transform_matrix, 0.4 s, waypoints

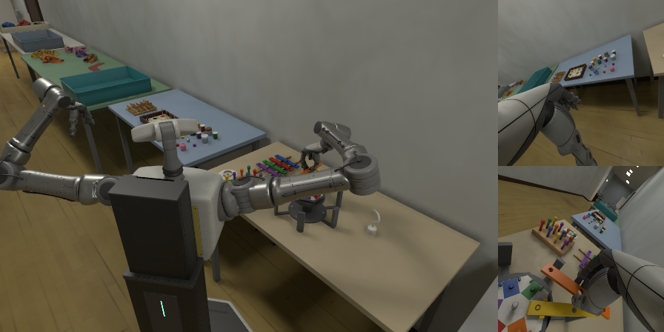R 483 -447 157, 0 0 -100, 56 83 0, 17, tips 16 34 134, 25 68 135, 7 67 135, -11 47 60. L 359 536 341, 0 0 -100, -100 0 0, 104, tips 9 10 133, 25 -112 135, 7 -113 135, -11 -113 131. Base. Camera -814 -416 952, 84 16 -52, 18 -98 -1
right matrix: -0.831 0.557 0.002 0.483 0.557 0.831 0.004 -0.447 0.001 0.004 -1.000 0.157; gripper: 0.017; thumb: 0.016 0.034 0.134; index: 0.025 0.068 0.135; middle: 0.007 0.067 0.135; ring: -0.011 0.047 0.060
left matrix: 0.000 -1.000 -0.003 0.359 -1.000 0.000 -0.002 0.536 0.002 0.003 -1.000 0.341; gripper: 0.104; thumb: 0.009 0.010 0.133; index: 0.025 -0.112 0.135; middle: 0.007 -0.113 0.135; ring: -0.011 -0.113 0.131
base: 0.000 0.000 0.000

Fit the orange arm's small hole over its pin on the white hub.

right matrix: -0.477 0.879 -0.005 0.434 0.879 0.477 0.004 -0.526 0.005 -0.002 -1.000 0.156; gripper: 0.002; thumb: 0.016 0.050 0.129; index: 0.024 0.061 0.133; middle: 0.007 0.059 0.132; ring: -0.011 0.046 0.060
left matrix: 0.001 -1.000 -0.001 0.358 -1.000 -0.001 -0.001 0.536 0.001 0.001 -1.000 0.341
